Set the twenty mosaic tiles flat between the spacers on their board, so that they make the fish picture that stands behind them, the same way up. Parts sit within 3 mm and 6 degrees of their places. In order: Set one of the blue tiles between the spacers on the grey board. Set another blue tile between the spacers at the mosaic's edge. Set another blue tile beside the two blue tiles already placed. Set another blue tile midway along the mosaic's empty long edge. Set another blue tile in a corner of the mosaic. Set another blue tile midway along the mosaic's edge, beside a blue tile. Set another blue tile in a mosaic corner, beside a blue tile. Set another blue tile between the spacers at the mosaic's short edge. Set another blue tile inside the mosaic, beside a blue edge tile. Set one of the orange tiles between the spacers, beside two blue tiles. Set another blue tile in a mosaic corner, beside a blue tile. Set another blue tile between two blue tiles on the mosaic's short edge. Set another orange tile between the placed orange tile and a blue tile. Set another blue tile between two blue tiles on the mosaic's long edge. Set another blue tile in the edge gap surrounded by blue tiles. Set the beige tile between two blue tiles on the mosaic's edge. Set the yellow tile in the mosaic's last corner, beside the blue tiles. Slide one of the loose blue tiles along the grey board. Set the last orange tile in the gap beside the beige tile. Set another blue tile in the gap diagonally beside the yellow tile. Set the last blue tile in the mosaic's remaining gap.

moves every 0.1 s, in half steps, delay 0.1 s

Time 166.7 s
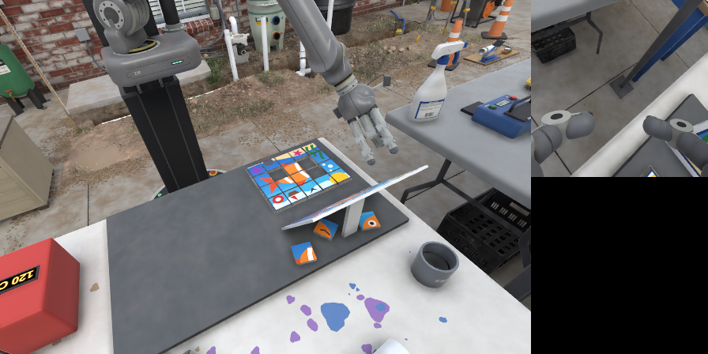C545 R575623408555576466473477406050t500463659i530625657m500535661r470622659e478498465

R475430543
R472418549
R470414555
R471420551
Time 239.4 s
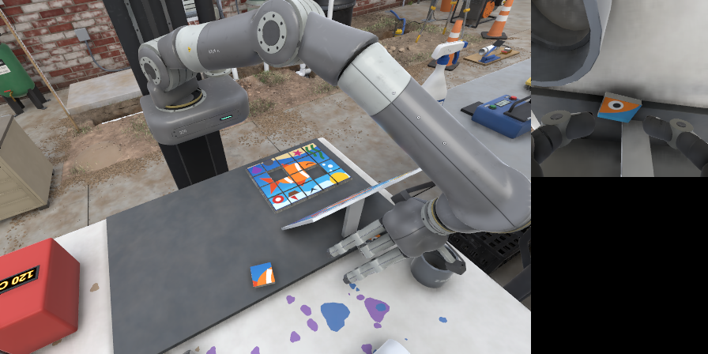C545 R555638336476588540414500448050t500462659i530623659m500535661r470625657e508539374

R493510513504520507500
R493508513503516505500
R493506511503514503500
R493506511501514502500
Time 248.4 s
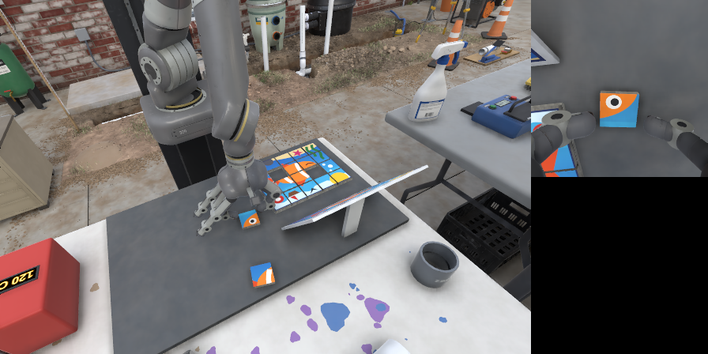C545 R478639359496600499405496470050t500463659i530625657m500536662r470625657e471480399

R502526500
R500518500
R500510500
hold
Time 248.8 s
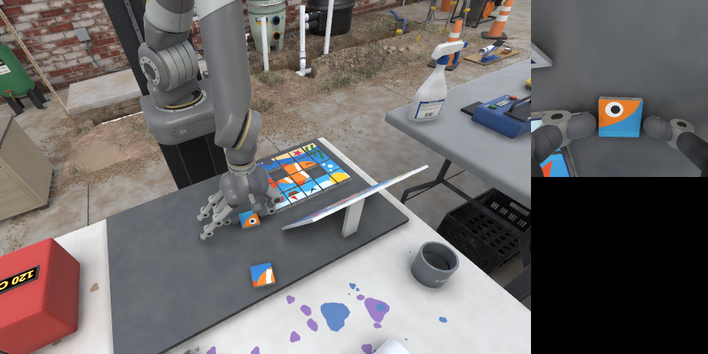C545 R479644359496600499405496470050t500463659i530625657m500536662r470625657e474483394

hold
hold
Rt500505498m500491498
Rm500490498
Rt500504499m500496499
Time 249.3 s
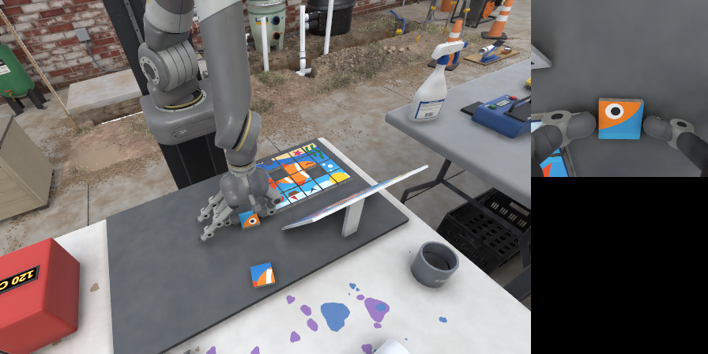C545 R479645359496600499405496470048t500463659i530625657m500534661r470625657e474483394

hold
Rt500504500i500499501m500498499r500499501
Ri500497503m500497499r500496504
Ri500496503r500495505
Rt500503499i500496503
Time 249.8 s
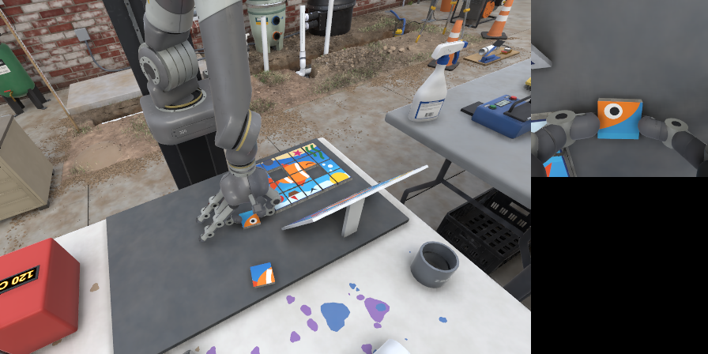C545 R479645359496600499405496470039t500467658i530624658m500530660r470624658e474483394

Ri500497502
Ri500495504
hold
R498492500
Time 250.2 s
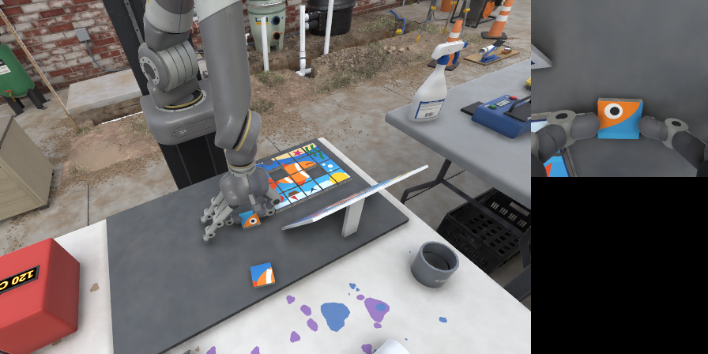C545 R479645359496600499405496470039t500467658i530617663m500530661r470618663e474483394

R498476500
R503472505498492500500
R507480512500480500500
R512486519500464500500
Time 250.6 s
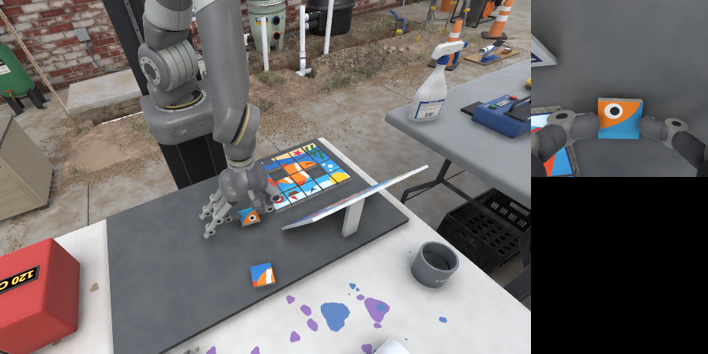C545 R479641359497600499405496468039t500468658i530615665m500530661r470618663e472481398

R520488529500448500500
R525488539500434500500
R532490545502424500500
R536492548502418500500
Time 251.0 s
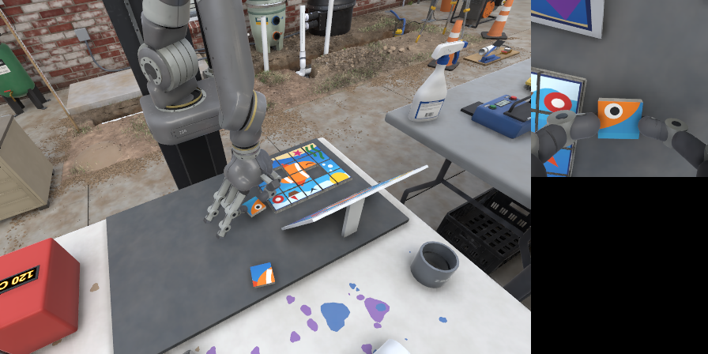C545 R483638366497600497425496435039t500468658i530615665m500530661r470618663e469478403

R536492548502416499500
R536494546502418499500
R539494544500418498500
R541496543502418500500
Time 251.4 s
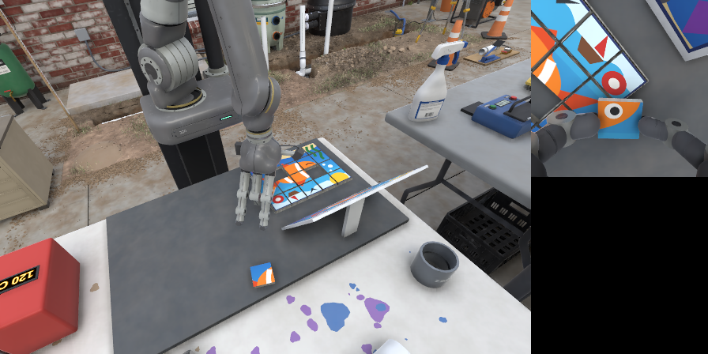C545 R492636378499600497488497401039t500468658i530615665m500530661r470618663e466476407

R543498541502418500500
R544498539502418499500
R544500538502418499500
R547502536502418500500
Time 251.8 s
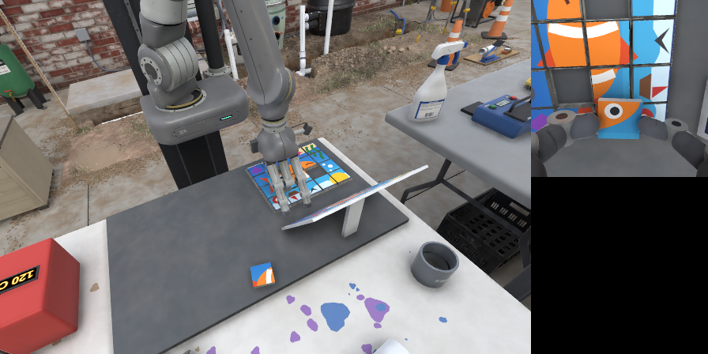C545 R501636386501600498544498410039t500468658i530615665m500530661r470618663e466476408

R549502535502418500500
R550502533502418500500
R550504531500418500500
R553508529500418500500
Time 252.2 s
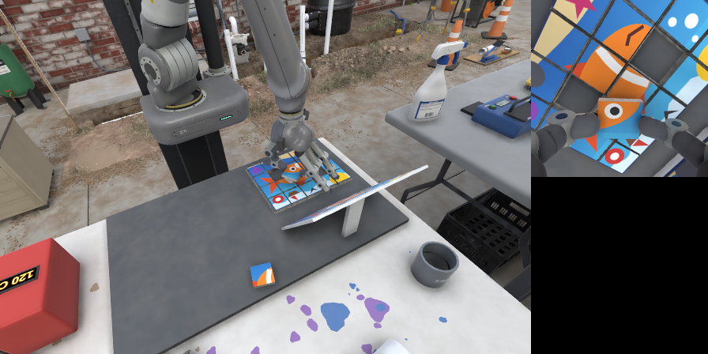C545 R513636394501600499593499462039t500468658i530615665m500530661r470618663e471478405

R554510525502416500500
R549510520502424500500
R541510516500436500500
R532510514500452498500
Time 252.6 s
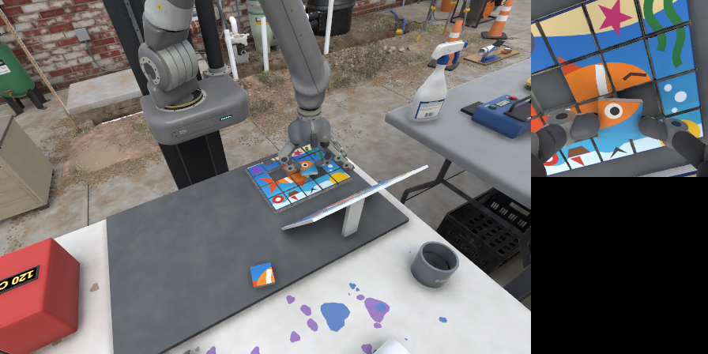C545 R523638399500600500599500517039t500468658i530615665m500530661r470618663e476482402

R519510507500468498500
R508508502500482500500
R504502501
R502500500500498498500
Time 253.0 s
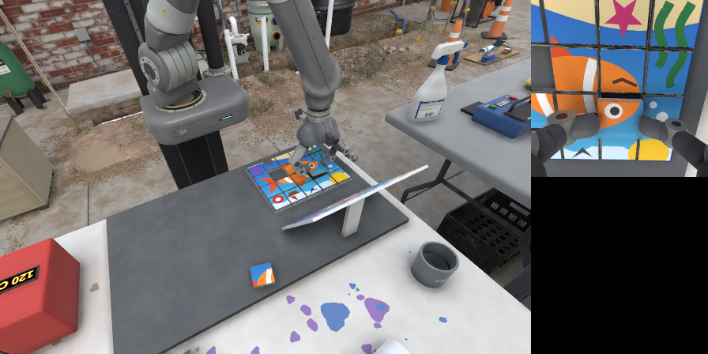C545 R528640401500600500590499543039t500468658i530615665m500530661r470618663e480485399

hold
hold
R500506502
R500514502
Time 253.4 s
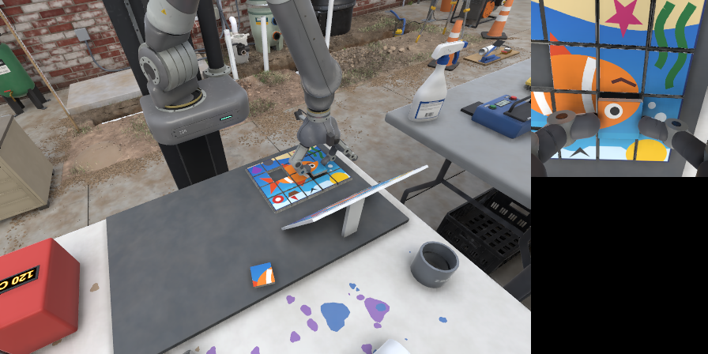C545 R528640401501600501590499544039t500468658i530615665m500530661r470618663e480485399

R498514501
R500510500
hold
hold
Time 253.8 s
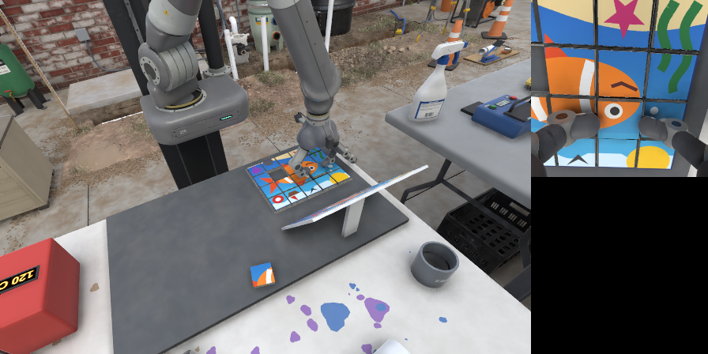C545 R528643402501600501590499544039t500468658i530615665m500530661r470618663e482486399

hold
R500500500500498502500t500502499i500499500m500497499r500501499
Rt500501500i500499500m500499500
R500500502500500500500t500499500i500501500m500501500r500501500
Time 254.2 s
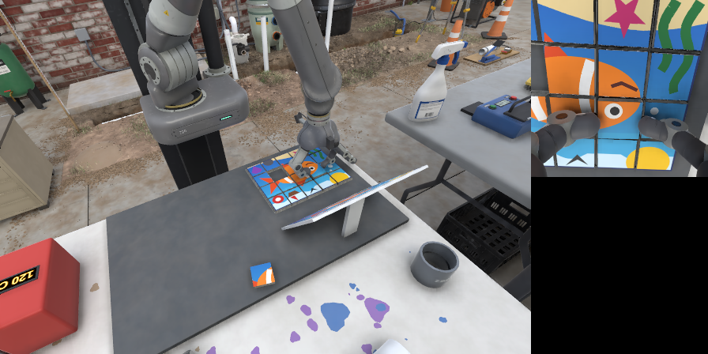C545 R528643402500600500589499545039t500467658i530614665m500530661r470617664e482486399

Rt500497500m500502500
hold
Rt500498500i500501499m500502500r500503498
Ri500505496r500505496
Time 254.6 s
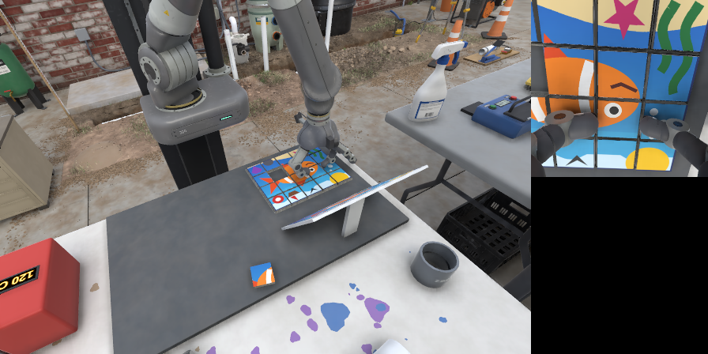C545 R528643402501600500589499545043t500465658i530616664m500532661r470617663e482486399

Rt500501500i500505496r500505496
Rr500504496
Ri500505496m500500499r500503497
Ri500504496
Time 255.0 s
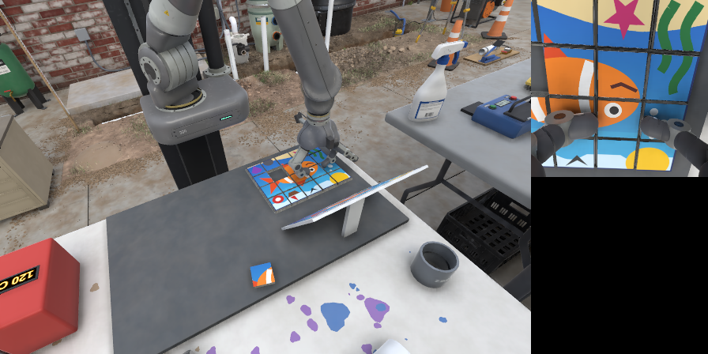C545 R528643402501600500589499545043t500466658i530621661m500533661r470621660e482486399

R500496500r500505496
R500484500i500504496
R498470500r500504496
R498462500r500501499
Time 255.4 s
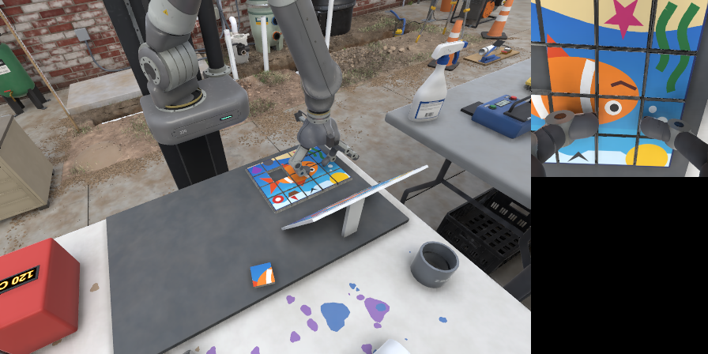C545 R528641402501600500589499545043t500466658i530620661m500532660r470624657e481486399

R500462500
R502460500
R500456498
R498458500
